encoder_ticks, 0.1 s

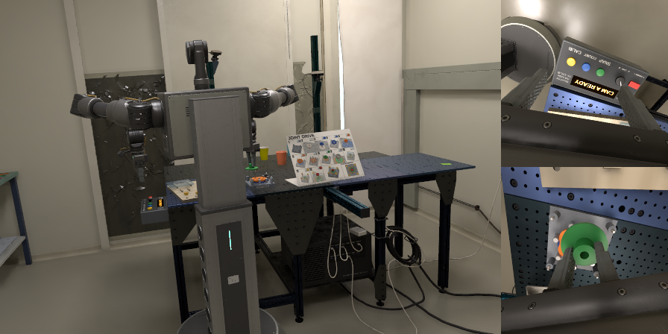R joints 97 51 -115 118 -70 -5 48, 441 -344 130, 1 0 -100, 95 30 1, 29. L joints 101 39 -118 127 -68 -5 85, 412 265 148, 0 0 -100, 100 0 0, 102. Torso joints 789. Base. Camera -1632 426 574, 92 -34 -20, -36 -93 -7
3155,2626,739,3388,1249,1990,2590,29,3202,2495,709,3497,1270,1991,3014,102,789,0,0,2048

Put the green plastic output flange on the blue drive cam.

3131,2671,727,3364,1263,1973,2570,18,3198,2495,708,3493,1272,1989,3010,102,791,0,0,2048
